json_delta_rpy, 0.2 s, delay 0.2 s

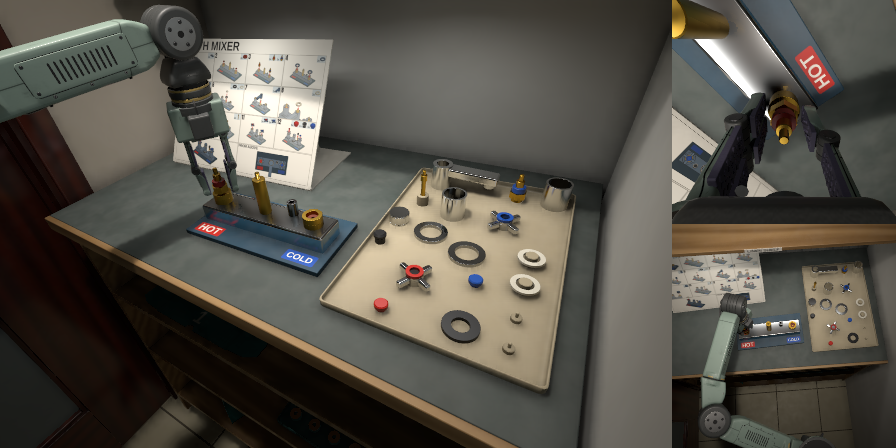R 712 239 86, 0 0 -100, -83 56 0, 35. Base. Camera 351 -286 403, 65 48 -59, 54 -83 -9

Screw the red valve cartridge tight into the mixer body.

{"arm": {"grip": 0.14}}
